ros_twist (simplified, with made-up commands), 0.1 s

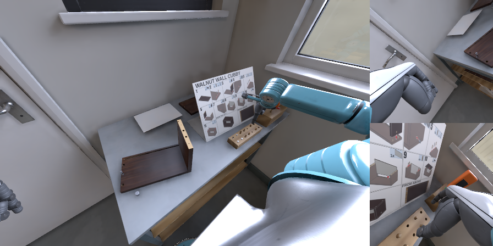R 325 -633 884, 0 0 -100, 21 -98 0, 49, tips 15 4 125, 15 93 125, 6 44 75. L 470 230 938, 0 0 -100, -97 26 0, 0, tips 21 -44 80, 18 -46 124, 6 -43 74. Base. Head -37 43. Camera 165 -50 1293, 58 -44 -68, -61 -80 0

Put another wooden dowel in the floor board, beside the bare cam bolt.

right_twist: {linear: {x: 0.004, y: 0.003, z: -0.066}, angular: {x: 0.00, y: 0.00, z: 0.00}}
right_gripper: {position: 0.034}
right_thumb: {thumb_x: -0.002, thumb_y: 0.058, thumb_z: -0.001}
right_index: {index_x: -0.002, index_y: -0.054, index_z: -0.003}
right_middle: {middle_x: 0.000, middle_y: 0.000, middle_z: 0.000}
left_twist: {linear: {x: 0.000, y: 0.000, z: 0.000}, angular: {x: 0.00, y: 0.00, z: 0.00}}
left_gripper: {position: 0.000}
left_thumb: {thumb_x: 0.000, thumb_y: 0.000, thumb_z: 0.000}
left_index: {index_x: 0.000, index_y: 0.000, index_z: 0.000}
left_middle: {middle_x: 0.000, middle_y: 0.000, middle_z: 0.000}
cmd_vel: {linear: {x: 0.000, y: 0.000}, angular: {z: 0.00}}
head: {pan: 0.00, tilt: 0.00}
